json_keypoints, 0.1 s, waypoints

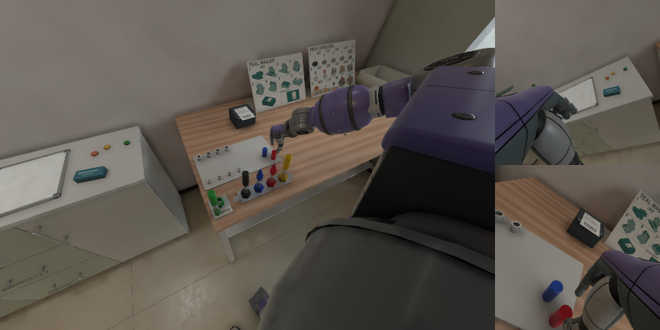R 390 -513 75, 0 0 -100, 91 -41 0, 20, tips 15 22 124, 15 72 125, 6 43 74, -10 40 66. L 447 264 445, 0 0 -100, -100 0 0, 96, tips 15 12 123, 21 -106 124, 4 -106 125, -13 -107 122. Base. Head -45 50. Camera 103 -54 577, 45 -45 -77, -71 -71 0
{"right": {"points": [389.9, -513.0, 195.4, 371.5, -504.6, 75.4, 408.4, -521.2, 75.4], "thumb": [14.8, 22.2, 124.3], "index": [15.1, 72.3, 125.3], "middle": [5.8, 43.0, 73.8], "ring": [-9.8, 40.2, 66.1]}, "left": {"points": [446.4, 264.6, 565.2, 388.7, 264.4, 445.1, 504.7, 264.5, 445.4], "thumb": [15.1, 12.0, 123.1], "index": [21.1, -105.7, 124.2], "middle": [4.0, -106.2, 125.3], "ring": [-12.5, -106.9, 121.5]}, "base": [0.0, 0.0, 0.000], "head": [-0.785, 0.873]}

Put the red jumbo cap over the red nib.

{"right": {"points": [389.4, -512.9, 187.3, 370.7, -504.2, 67.3, 407.7, -521.6, 67.3], "thumb": [15.1, 22.9, 124.3], "index": [14.9, 71.5, 125.2], "middle": [6.7, 43.4, 73.2], "ring": [-9.8, 40.2, 65.5]}, "left": {"points": [446.1, 264.8, 565.3, 388.0, 264.7, 445.3, 504.0, 264.7, 445.3]}, "base": [-0.1, 0.0, 0.000], "head": [-0.780, 0.872]}
